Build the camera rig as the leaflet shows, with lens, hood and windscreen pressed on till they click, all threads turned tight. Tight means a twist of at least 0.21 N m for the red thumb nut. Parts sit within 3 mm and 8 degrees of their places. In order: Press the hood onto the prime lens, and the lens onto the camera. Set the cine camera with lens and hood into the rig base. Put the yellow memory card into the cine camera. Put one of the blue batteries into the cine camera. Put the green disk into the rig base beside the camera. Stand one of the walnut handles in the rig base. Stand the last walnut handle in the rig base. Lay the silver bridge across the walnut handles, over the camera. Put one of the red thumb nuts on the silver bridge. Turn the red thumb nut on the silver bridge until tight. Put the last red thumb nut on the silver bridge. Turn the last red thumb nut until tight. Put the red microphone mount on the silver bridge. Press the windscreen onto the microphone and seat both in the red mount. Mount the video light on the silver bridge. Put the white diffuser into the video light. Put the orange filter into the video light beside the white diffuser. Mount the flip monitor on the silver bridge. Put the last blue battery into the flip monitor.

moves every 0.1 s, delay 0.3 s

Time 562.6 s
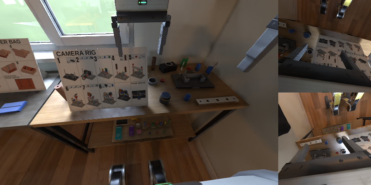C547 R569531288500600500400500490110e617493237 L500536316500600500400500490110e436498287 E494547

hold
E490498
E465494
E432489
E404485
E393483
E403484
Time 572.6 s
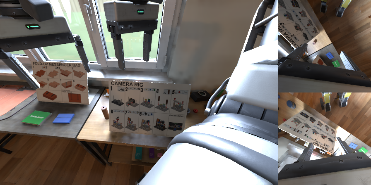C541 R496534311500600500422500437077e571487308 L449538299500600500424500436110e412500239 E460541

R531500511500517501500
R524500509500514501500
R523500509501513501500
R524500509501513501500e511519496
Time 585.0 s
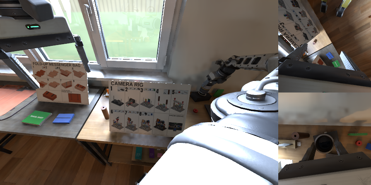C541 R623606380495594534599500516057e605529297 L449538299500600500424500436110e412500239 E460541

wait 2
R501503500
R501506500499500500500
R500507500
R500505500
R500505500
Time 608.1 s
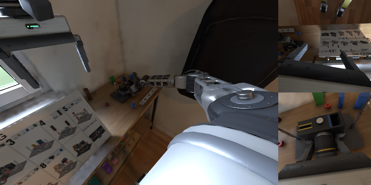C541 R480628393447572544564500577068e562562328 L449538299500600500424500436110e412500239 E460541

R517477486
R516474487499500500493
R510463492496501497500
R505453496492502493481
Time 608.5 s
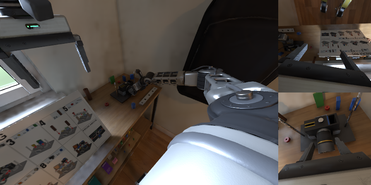C541 R487619388447572544564500577068e572556326 L449538299500600500424500436110e412500239 E460541

R503448498488504489500
R503445498484505486484e479485514
R504444497483506483500e467482519
R504443496483506482494
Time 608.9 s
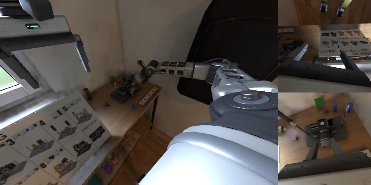C541 R491604385451577541565501576044e578549324 L449538299500600500424500436110e412500239 E460541

R504443496484506484500
R503444497487506486500
R502454498492504491500
R501468499497502496500
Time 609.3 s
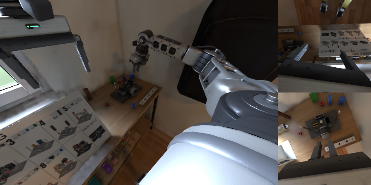C541 R494576384478595521573502568022e566541331 L449538299500600500424500436110e412500239 E460541

R501484500
R500495500500500499500
hold
hold
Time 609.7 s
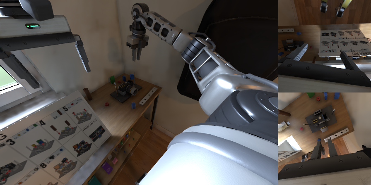C541 R495559383489599512577501564022e553533335 L449538299500600500424500436110e412500239 E460541

hold
hold
R499501500
R499502501
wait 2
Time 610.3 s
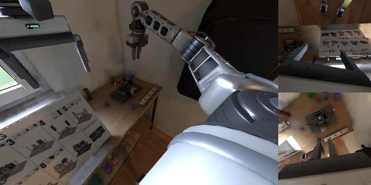C541 R494558383490599512577500564022e552532335 L449538299500600500424500436110e412500239 E460541

hold
B500500501
B500500505
B500500511
B500500518
B500500524
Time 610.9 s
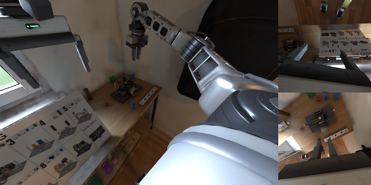C541 R494559383490599512577500564022e552532335 L449538299500600500424500436110e412500239 E460541

B500500529
B500500534
R499500499 B500500540
L499500499 B500500545
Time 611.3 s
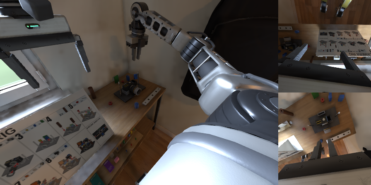C541 R494559383490599512577500564022e552532335 L449538299500600500424500436110e412500239 E460541

B500500550
B500500554
B500500558
B500500563
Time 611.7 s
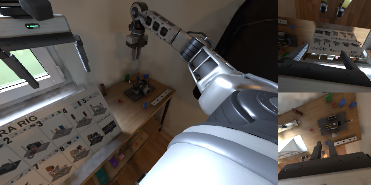C541 R494559383490599512577500564022e550532336 L449538299500600500424500436110e412500237 E460541

R499500500 B500500567
B500500570
B500500573
R500499500 B500500576
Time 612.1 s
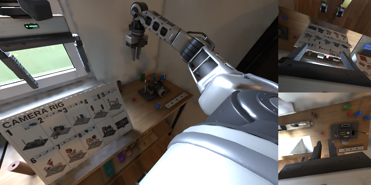C541 R494559383490599512577500564022e552532335 L448538299500600500424500436110e412500239 E460541

B500500578
B500500580
B500500582
B500500583
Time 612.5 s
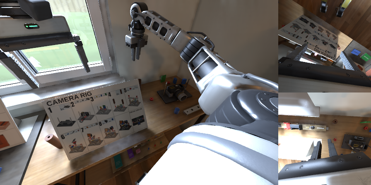C541 R494559383490599512577500564022e548532336 L448538299500600500424500436110e411500236 E460541

B500500583
B500500584
R500500500 B500500584
B500500583
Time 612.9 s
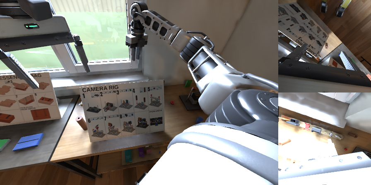C541 R494559383490599512577500564022e552532335 L449538299500600500424500436110e412500239 E460541

B500500582
L500500500 B500500581
B500500579
B500500577
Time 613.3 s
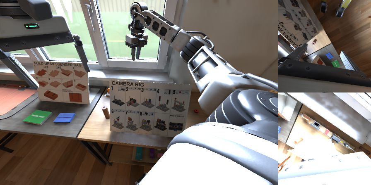C541 R494559383490599512577500564022e548532336 L449538299500600500424500436110e411500236 E460541

B500500574
B500500571
B500500568
B500500564
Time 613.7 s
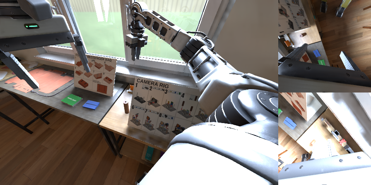C541 R494559383490599512577500564022e552532335 L448538299500600500424500436110e412500239 E460541

B500500560
R501500500 B500500556
B500500551
B500500546
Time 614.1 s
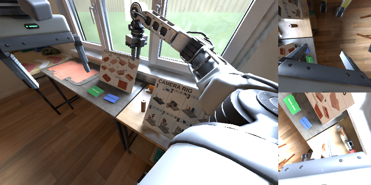C541 R494559383490599512577500564022e552532335 L448538299500600500424500436110e412500239 E460541

B500500541
B500500536
R501500500 B500500531
B500500526
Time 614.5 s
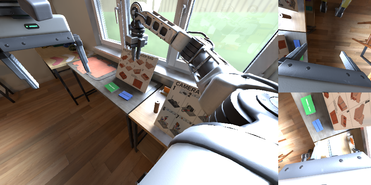C541 R494559383490599512577500564022e550532336 L448538299500600500424500436110e412500238 E460541

L501500501 B500500520
B500500513
R501500500 B500500507
B498500502
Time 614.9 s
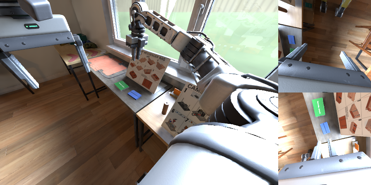C541 R494559383490599512577500564022e552532335 L448538299500600500424500436110e412500239 E460541

R501500500 B490500500
B478500500
B465500500
B455500500
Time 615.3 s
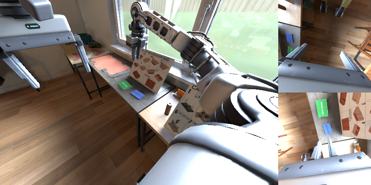C541 R494559383490599512577500564022e552532335 L449538300500600500424500436110e412500239 E460541

B447500501
B441500501
B438500500
B439500500
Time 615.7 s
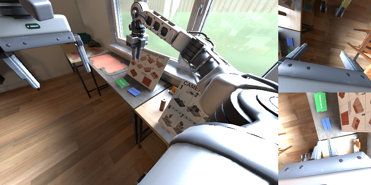C541 R494559383490599512577500564022e552532335 L449538300500600500424500436110e412500239 E460541

B442500500
B448500501
B456500501
B466500500
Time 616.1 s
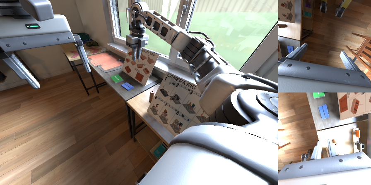C541 R494558383490599512577500564022e552532335 L449538300500600500424500436110e412500240 E460541

B479500500
B491500499
B499500493
B501500481
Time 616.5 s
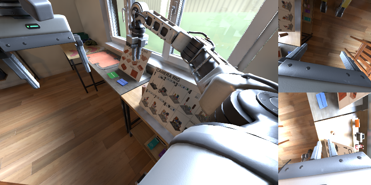C541 R494558383490599512577500564022e552532335 L449538300500600500424500436110e412500240 E460541

L501500500 B501500467
R502500500 B500500453
R502500501 L502500500 B500500442
L501500501 B499500435
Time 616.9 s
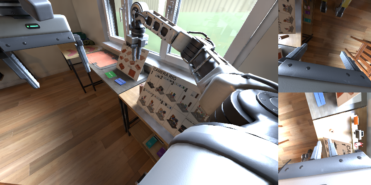C541 R494559383490599512577500564022e553532335 L449538300500600500424500436110e413500239 E460541

R501500500 B499500431
L501500500 B500500429
B500500430
R500500500 B500500434
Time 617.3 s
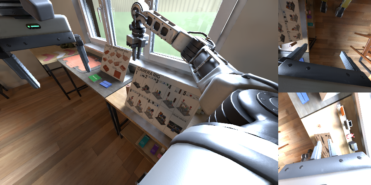C541 R495559383490599512577500564022e553532335 L449538300500600500424500436110e412500239 E460541

B500500442
B500500453
R498500500 B500500466
L499500499 B500500480
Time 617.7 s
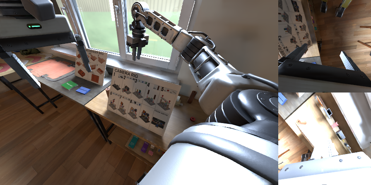C541 R495559383490599512577500564022e553532335 L449538300500600500424500436110e413500240 E460541

L498500499
R498500499
hold
R500500500
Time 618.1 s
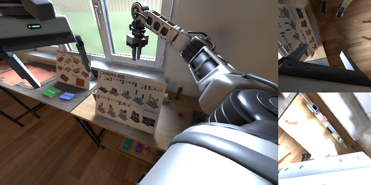C541 R495559383489599512576501564022e552532335 L449538300500600500424500436110e412500240 E460541

hold
hold
hold
R505511501499505500500
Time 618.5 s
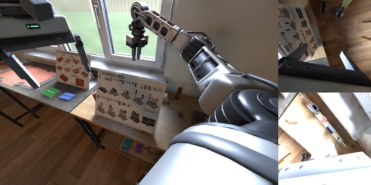C541 R494559383490599512577500564022e552532335 L449538300500600500424500436110e412500239 E460541

R511524502498512501500
R515531503497524502500
R515531504495535503500
R514530503495539502500
R514528503495540502500
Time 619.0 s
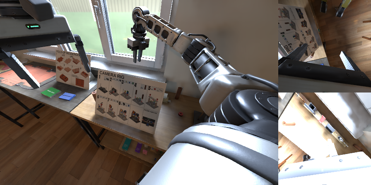C541 R497564383490599511582502557022e555534335 L449538300500600500424500436110e412500240 E460541

R512526502495540502500
R512525502495541502500
R511524502496541501500
R511524502496540501500
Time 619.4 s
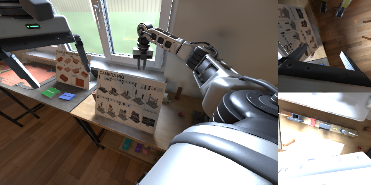C541 R503577385492599509600507504022e560540333 L449538300500600500424500436110e412500239 E460541

R511524502496540501500
R511524502496541501500
R510524502497541500500
R510526502497540500500
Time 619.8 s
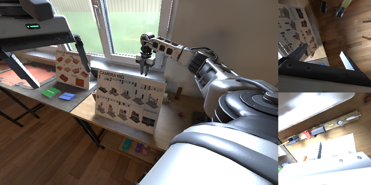C541 R508588385495600506583508445022e562544332 L449538300500600500424500436110e412500239 E460541

R509527502497540500500
R510529502497540499500
R509532501498540499500
R509535501498538499500
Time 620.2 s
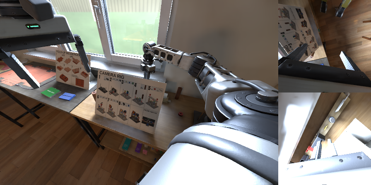C541 R513599386497600503536504407022e563547331 L449538300500600500424500436110e412500239 E460541

R507535501499526499500
R504531501500513499500
R502518500500505500500
hold
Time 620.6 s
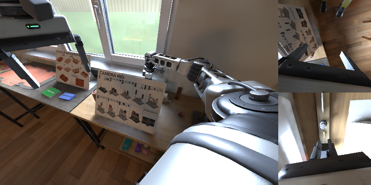C541 R517613387499600500476500403022e562552331 L449538300500600500424500436110e412500239 E460541

hold
hold
hold
hold
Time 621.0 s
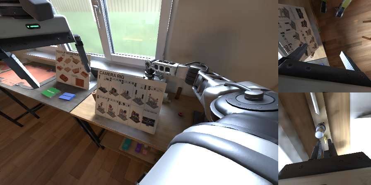C541 R518622387500600500464500407022e561555330 L449538300500600500424500436110e412500239 E460541

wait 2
R499509500
R498518500
R498520500
R499517500
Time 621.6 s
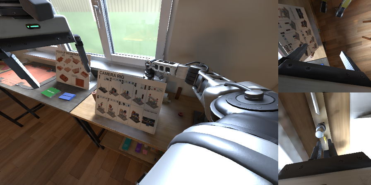C541 R518622387500600500465500406022e561555330 L449538300500600500424500436110e412500239 E460541

R500510500
hold
hold
R500500500500500500478
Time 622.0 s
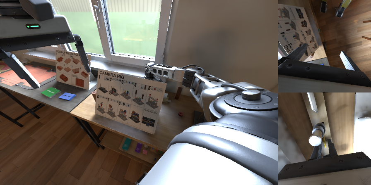C541 R517629387500600500465500406022e559558330 L449538300500600500424500436110e412500239 E460541

hold
hold
hold
hold
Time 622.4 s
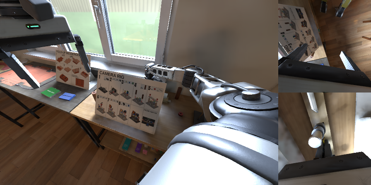C541 R517630387500600500465500406003e558559330 L449538300500600500424500436110e412500239 E460541

hold
R500492500
R500483499
R502476495
R503473487e520484498
R508473472
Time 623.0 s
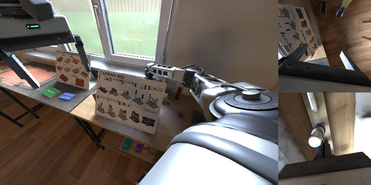C541 R517629387500600500465500406003e559558330 L449538299500600500424500436110e412500239 E460541

R515474457
R524473454
R532471461
R541472478
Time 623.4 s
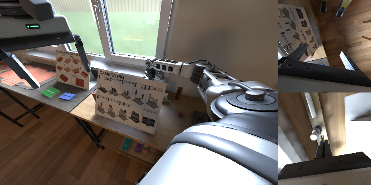C541 R519618381500600501465501406003e569552328 L449538300500600500424500436110e412500239 E460541

R546474495
R540480503
R529486504
R515493503
